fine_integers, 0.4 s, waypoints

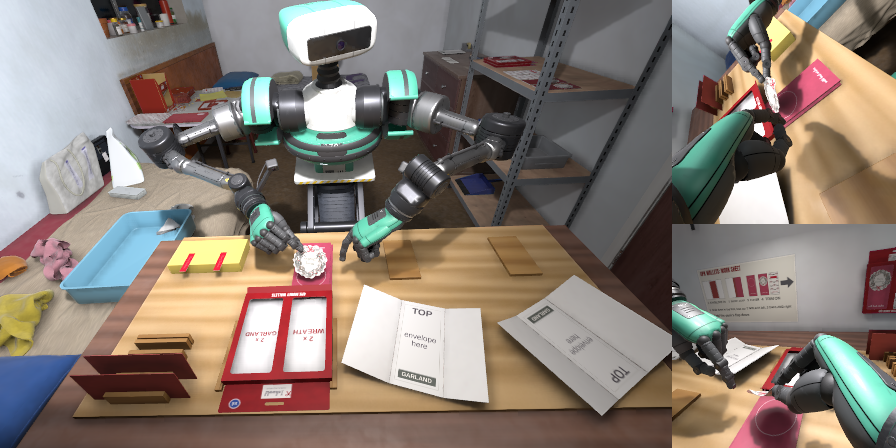R 502 -76 94, 30 73 -61, 92 -6 39, 0, tips 15 40 124, 17 50 125, 6 45 62, -10 43 56, -22 42 51. L 529 84 75, 7 5 -100, 0 100 6, 0, tips 33 -78 95, 29 -110 121, 5 -40 64, -10 -37 59, -22 -38 54. Base. Camera 1010 29 542, -80 -3 -60, 0 100 -5
50204,-7629,9450,-17192,-19273,-12038,0,1549,3972,12443,1667,5047,12522,642,4494,6247,-1045,4316,5578,-2200,4180,5100,52941,8416,7492,87,30693,849,0,3267,-7785,9463,2895,-10974,12112,525,-4006,6388,-997,-3750,5875,-2222,-3785,5411,0,0,0

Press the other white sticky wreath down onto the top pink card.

51062,-7829,7204,-17487,-18451,-12059,0,1921,5040,12108,1877,3898,12068,640,4498,6243,-1020,4263,5590,-2144,4114,5101,52990,8408,7432,87,30695,850,0,3266,-7778,9460,2903,-10979,12108,523,-4008,6378,-1000,-3759,5864,-2205,-3786,5402,-1,-8,-1
